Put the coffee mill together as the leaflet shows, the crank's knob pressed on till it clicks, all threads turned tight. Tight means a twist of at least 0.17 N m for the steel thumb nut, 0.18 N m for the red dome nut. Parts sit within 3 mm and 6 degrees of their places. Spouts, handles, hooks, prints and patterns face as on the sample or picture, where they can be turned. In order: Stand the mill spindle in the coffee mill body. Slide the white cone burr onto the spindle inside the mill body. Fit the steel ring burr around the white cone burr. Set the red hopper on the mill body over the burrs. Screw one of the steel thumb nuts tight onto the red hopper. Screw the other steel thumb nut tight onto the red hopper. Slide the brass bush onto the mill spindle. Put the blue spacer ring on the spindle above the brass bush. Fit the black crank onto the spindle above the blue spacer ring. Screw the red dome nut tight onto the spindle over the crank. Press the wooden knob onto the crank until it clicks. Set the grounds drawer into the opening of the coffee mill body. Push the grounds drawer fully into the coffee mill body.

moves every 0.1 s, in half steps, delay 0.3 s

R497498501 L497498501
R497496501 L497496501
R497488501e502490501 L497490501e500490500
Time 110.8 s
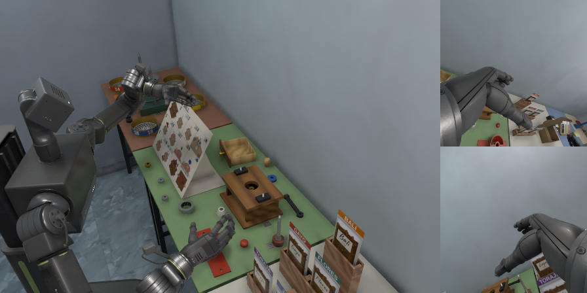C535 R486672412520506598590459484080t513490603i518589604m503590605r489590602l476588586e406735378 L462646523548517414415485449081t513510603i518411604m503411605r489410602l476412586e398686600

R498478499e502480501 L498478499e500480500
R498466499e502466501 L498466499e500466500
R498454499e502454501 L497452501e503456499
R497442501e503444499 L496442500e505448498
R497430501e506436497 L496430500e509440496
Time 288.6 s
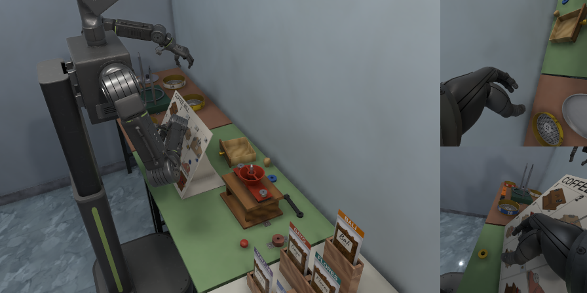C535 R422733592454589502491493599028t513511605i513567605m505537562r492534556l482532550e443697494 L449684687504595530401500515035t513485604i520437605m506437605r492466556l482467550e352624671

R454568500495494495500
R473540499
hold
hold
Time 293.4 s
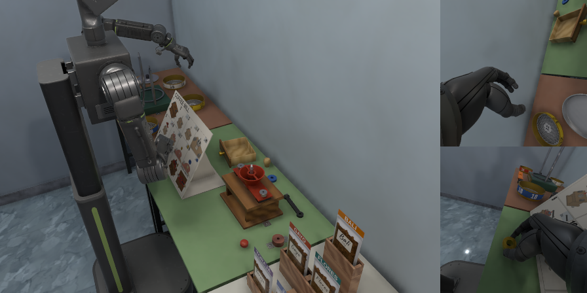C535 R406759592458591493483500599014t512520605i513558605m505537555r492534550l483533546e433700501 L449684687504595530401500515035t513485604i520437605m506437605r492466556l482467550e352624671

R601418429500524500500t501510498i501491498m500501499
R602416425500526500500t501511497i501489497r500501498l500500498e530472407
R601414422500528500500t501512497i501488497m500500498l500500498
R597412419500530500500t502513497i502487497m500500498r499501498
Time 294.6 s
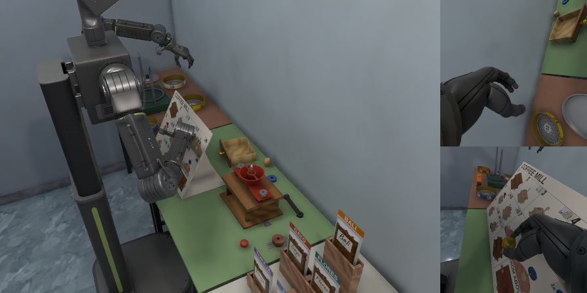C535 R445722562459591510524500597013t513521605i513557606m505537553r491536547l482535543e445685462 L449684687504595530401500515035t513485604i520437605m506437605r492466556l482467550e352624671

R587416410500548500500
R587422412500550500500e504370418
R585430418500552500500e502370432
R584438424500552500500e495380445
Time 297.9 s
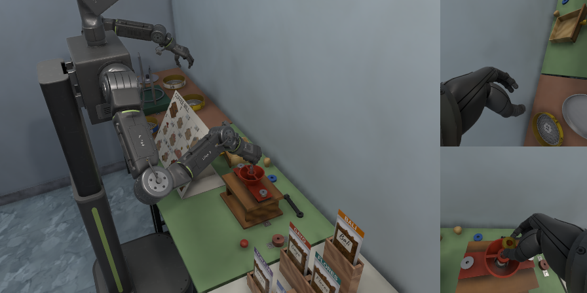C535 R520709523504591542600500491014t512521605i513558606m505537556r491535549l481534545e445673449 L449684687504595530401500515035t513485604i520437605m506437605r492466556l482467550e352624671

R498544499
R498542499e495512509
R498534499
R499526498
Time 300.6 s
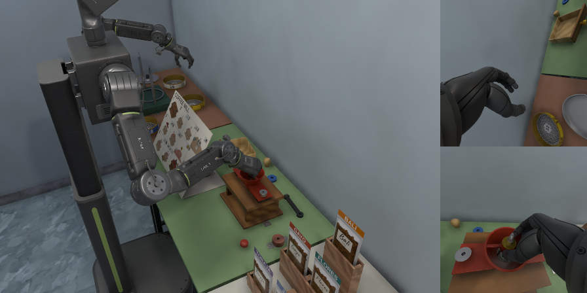C535 R520723523503590543600501491020t513517605i513562606m505537556r491535550l482534545e442678452 L449684687504595530401500515035t513485604i520437605m506437605r492466556l482467550e352624671

hold
Rl500500501
Rr500500501l500500501
hold
hold
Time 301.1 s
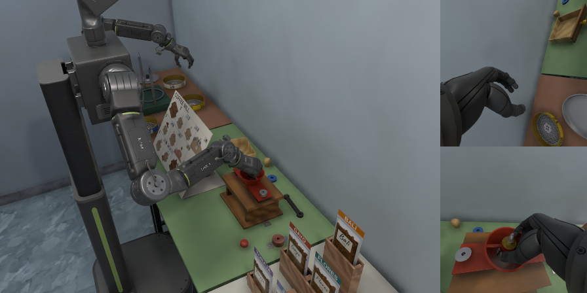C535 R520723523503590543600501491024t513514605i513565606m505536562r491535554l482532549e442678452 L449684687504595530401500515035t513485604i520437605m506437605r492466556l482467550e352624671

R501480498498498499500t500495500i500505500r500499501l500501501
R505464505494496498500t500492500i500508500
R514452533487486494500
R523454565479476492500
R535468591474470491500
R544486604469466491500
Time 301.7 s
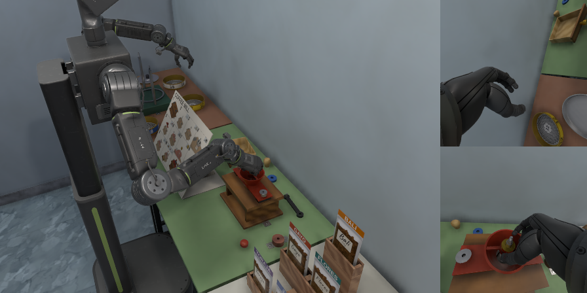C535 R520720523503591542600500492032t513509605i513570606m505536562r491534555l482533550e443677451 L449684687504595530401500515035t513485604i520437605m506437605r492466556l482467550e352624671

R551508608467464491500
R556526605466462488500
R556546599466462488500
R555564592466462488500
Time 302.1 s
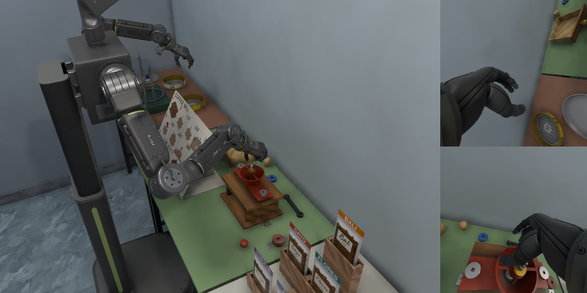C535 R526716536502596529600496508035t513506605i513572606m505536562r491534555l482533550e453679460 L449684687504595530401500515035t513485604i520437605m506437605r492466556l482467550e352624671

R552580581468462489500
R547594569468462489500
R541604555468462489500
R532614540466462488500
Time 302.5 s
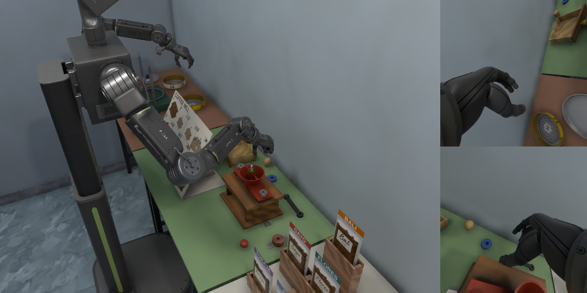C535 R535724551503599512596494529035t513506605i513572606m505536562r491534555l482533550e464682476 L449684687504595530401500515035t513485604i520437605m506437605r492466556l482467550e352624671

R524620525468462489500
R517620515468464487500
R510606507474470489500
R506584502479476492500
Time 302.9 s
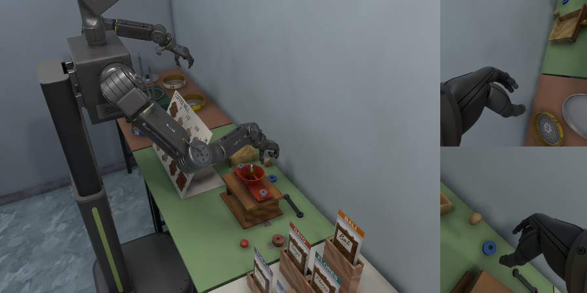C535 R541740560507600495588496548035t513506605i513572606m505536562r491534555l482533550e470682491 L449684687504595530401500515035t513485604i520437605m506437605r492466556l482467550e352624671

R501554498487484494500
hold
hold
hold
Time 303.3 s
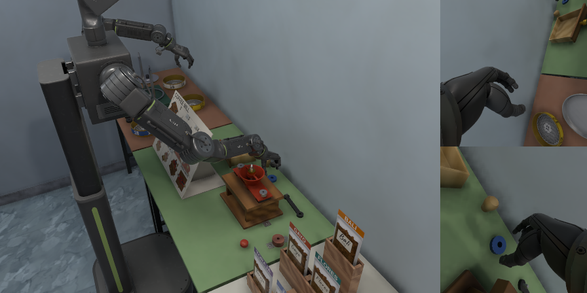C535 R544756561514597483578500562035t513506605i513572606m505536562r491534555l482533550e472682504 L449684687504595530401500515035t513485604i520437605m506437605r492466556l482467550e352624671

hold
R499500498
hold
hold
hold
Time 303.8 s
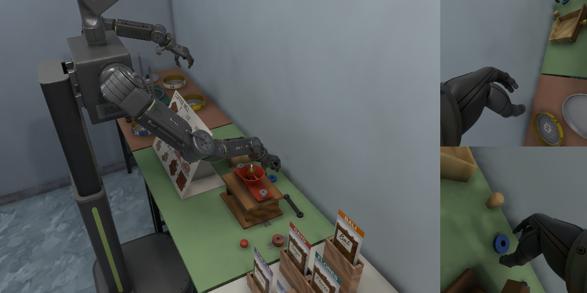C535 R544758561516597481577500564035t513506605i513572606m505536562r491534555l482533550e472681507 L449684687504595530401500515035t513485604i520437605m506437605r492466556l482467550e352624671

R502510501
R503520503
R503530503499502502500
R502530501
hold
R499510496500500500500
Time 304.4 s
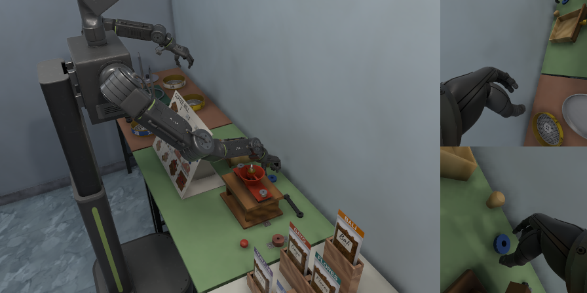C535 R544759561516597481577500564035t513506605i513572606m505536562r491534555l482533550e472681508 L449684687504595530401500515035t513485604i520437605m506437605r492466556l482467550e352624671

R499502498
Rt500502500i500499500
Rt500505500i500497500
hold
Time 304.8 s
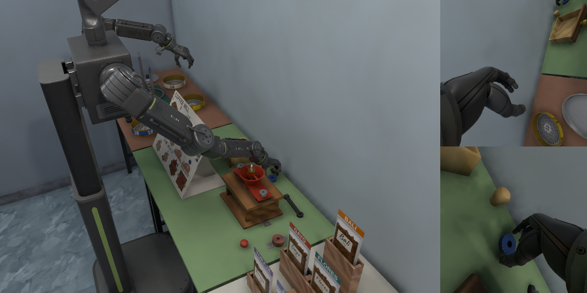C535 R544763562515597481577501563035t513506605i513572606m505536562r491534555l482533550e472680514 L449684687504595529401500515035t513485604i520437605m506437605r492466556l482467550e352624671

Ri500496500
Rt500503500i500496500
Rt500503500i500496500
Rt500504500i500495500
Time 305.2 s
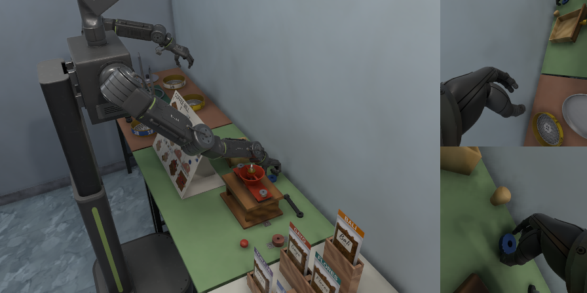C535 R544763562515597481577501563031t513510605i513570606m505536562r491534555l482533550e472680514 L449684687504595530401500515035t513485604i520437605m506437605r492466556l482467550e352624671

Rt500504500i500495500
Rt500504500i500494500
Rt500502499i500497499
Rt500506499i500493499m500500499r500500499l500500499
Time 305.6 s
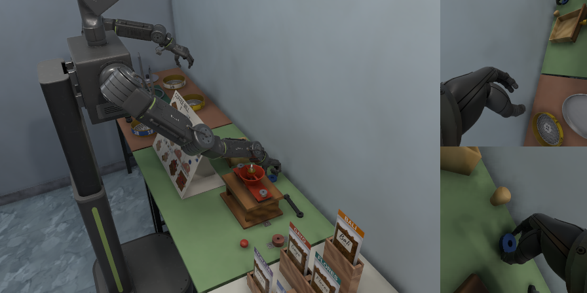C535 R544763562515597481577501563025t513513605i513565606m505536562r491534555l482533550e472680514 L449684687504595530401500515035t513485604i520437605m506437605r492466556l482467550e352624671

Rt500511498i501489498m500500497r500500497l501500498
Rt500513498i501488498
Rt501514498i501488498m500500497l501500498
Rm500500497r500500498l501500498
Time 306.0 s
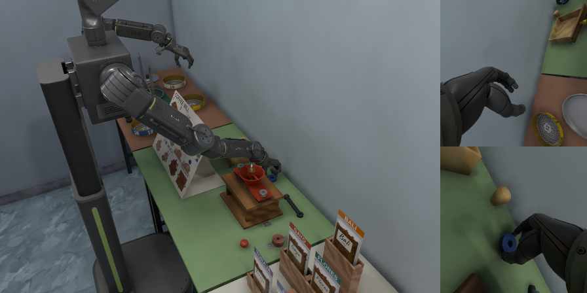C535 R545763562515597481577501563023t513514604i513563605m505537562r491534555l482533549e472680514 L449684687504595530401500515035t513485604i520437605m506437605r492466556l482467550e352624671

Rr500500498
Ri501487497m500500497r500500498l500500498
hold
Rm500500498r500500498l500500498
R499496498m500500498r500500498
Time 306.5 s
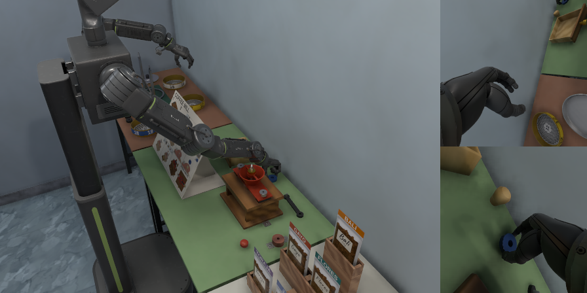C535 R545763562515597481577501563022t512515604i512563606m505537557r492534551l483533547e472680514 L449684687504595530401500515035t513485604i520437605m506437605r492466556l482467550e352624671

R499482498
R497462495
R495438488m500501499r500501499l500501499e507502431
R491418481e508498411
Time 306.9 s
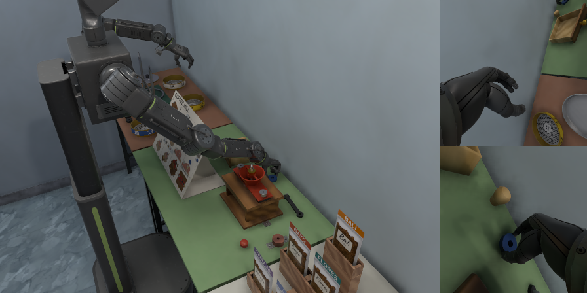C535 R545763562515597481577501563022t513515605i512562605m505537555r492534549l482533545e472680514 L449684687504595530401500515035t513485604i520437605m506437605r492466556l482467550e352624671

R486396469
R480380459
R474370451t500513498i502488498m500500499r500501499l500501499
R469366448
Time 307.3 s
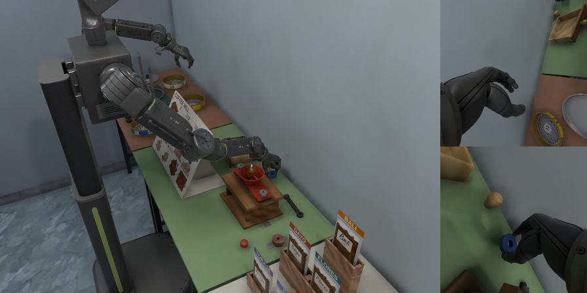C535 R544756561515597481577500563022t513515605i512562605m505537553r492534548l482534544e473681505 L449684687504595529401500515035t513485604i520437605m506437605r492466556l482467550e352624671

R462368442
R460372437
R451380428
R445388420
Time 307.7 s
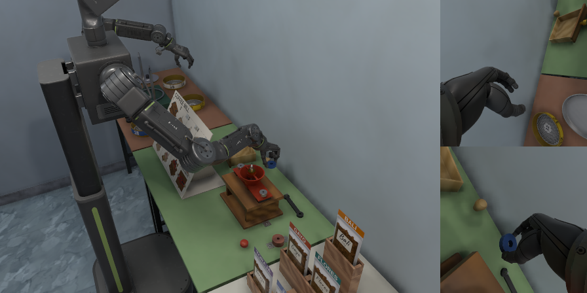C535 R541737554515597481577500563022t512515605i512562605m505538553r492535547l482535543e473678488 L449684687504595530401500515035t513485604i520437605m506437605r492466556l482467550e352624671

R437408408e481442389
R429430399e470434384
R425454398
R428474407
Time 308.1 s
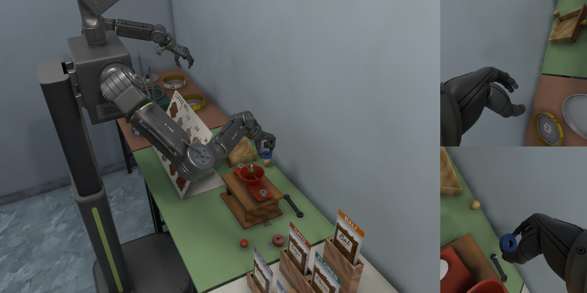C535 R535718544516597481577500563022t512515605i512562605m505538552r492535547l482535543e472672472 L449684687504595529401500515035t513485604i520437605m506437605r492466556l482467550e352624671

R447496431
R465512455
R482516476
hold
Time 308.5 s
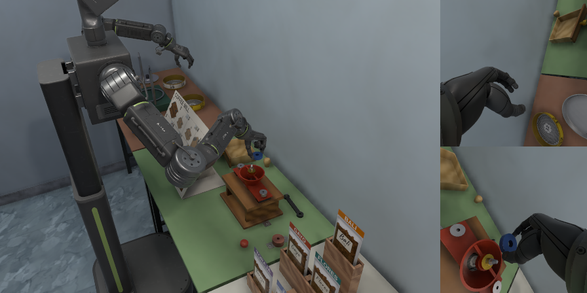C535 R524709529516597481577500564022t512515605i512562605m505538552r492535547l482535543e467663454 L449684687504595530401500515035t513485604i520437605m506437605r492466556l482467550e352624671

hold
hold
hold
R499498498
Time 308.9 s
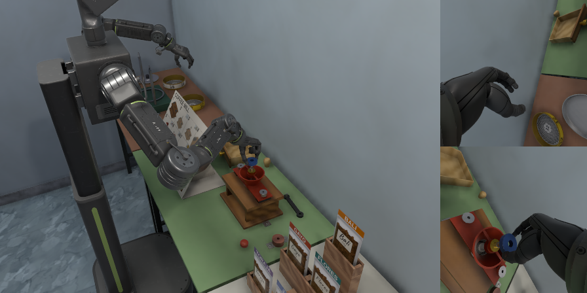C535 R520711524515597481577500564022t512515605i512562605m505538552r492535547l482535543e464659449 L449684687504595530401500515035t513485604i520437605m506437605r492466556l482467550e352624671

R499498498498500499500
hold
hold
R499500498500500500500
hold
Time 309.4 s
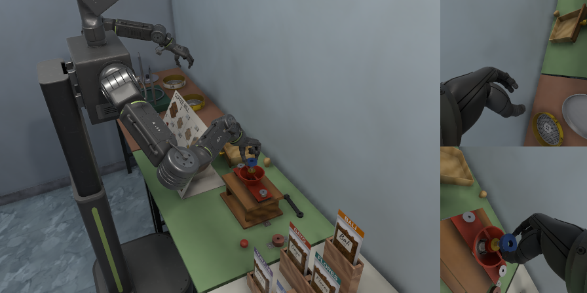C535 R519711524515597481577501564022t512515605i512562605m505538552r492535547l482535543e464659449 L449684687504595530401500515035t513485604i520437605m506437605r492466556l482467550e352624671

hold
R499506502
R501514504501500502500
R501524504
R499528502
R498530499
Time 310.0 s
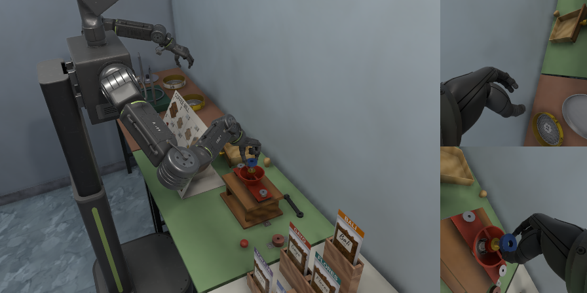C535 R520711524515597480577501564022t512515605i512562605m505538552r492535547l482535543e464659449 L449684687504595530401500515035t513485604i520437605m506437605r492466556l482467550e352624671

R497532497
R496530499
R499528498
R499520498
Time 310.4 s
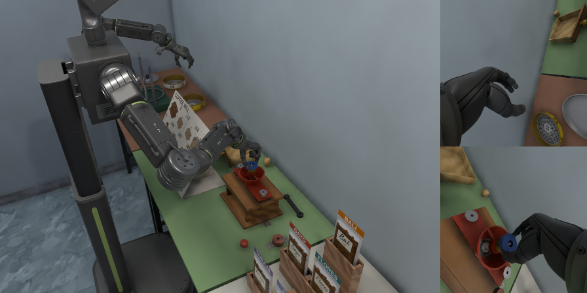C535 R520716524514597481577502564022t512515605i512562605m505538552r492535547l482535543e464661450 L449684687504595530401500515035t513485604i520437605m506437605r492466556l482467550e352624671

hold
hold
hold
hold
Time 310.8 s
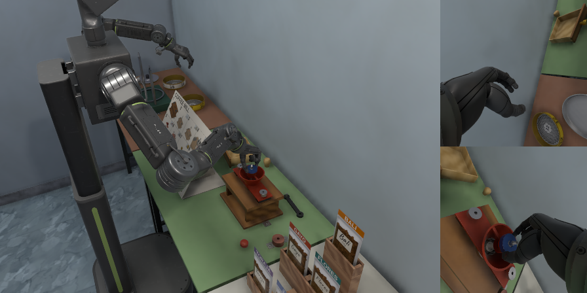C535 R520720524514597481577502564022t512515605i512562605m505538552r492535547l482535543e463663451 L449684687504595530401500515035t513485604i520437605m506437605r492466556l482467550e352624671

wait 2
Rt501507499i501494499
Rt500501500i500500501
Rt500499500i500501500
Rt500498500i500501500
Rt500498500i500502499
Rt500497500i500503500
Rt500494500i500506500m500499504r500500502l500499503
Rt501496500m500500505r500499503
Rm500500505r500497504l500498505
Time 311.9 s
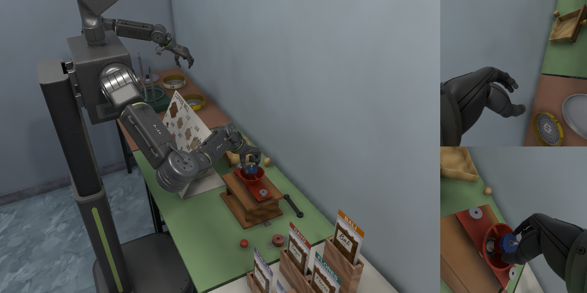C535 R520720524514597481577502564026t512512605i512565605m505538552r492535547l482535543e463663451 L449684687504595530401500515035t513485604i520437605m506437605r492466556l482467550e352624671

Rm500500505r500499505l500499503
Rm500500505l500500503
Rl501500501
Rm500500502r500500502l501500502
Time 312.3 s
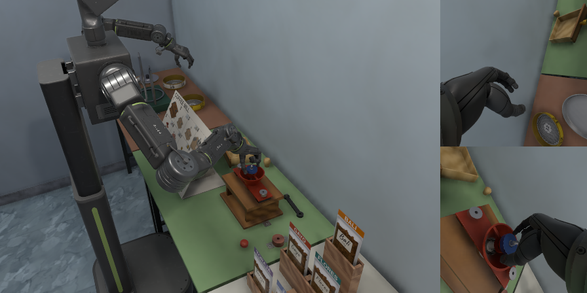C535 R520720524514597481577502564033t512508605i512570605m505537557r492533551l482533547e463663451 L449684687504595530401500515035t513485604i520437605m506437605r492466556l482467550e352624671

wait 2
R498488501r500500501
R498474501
R497454503
R496440501
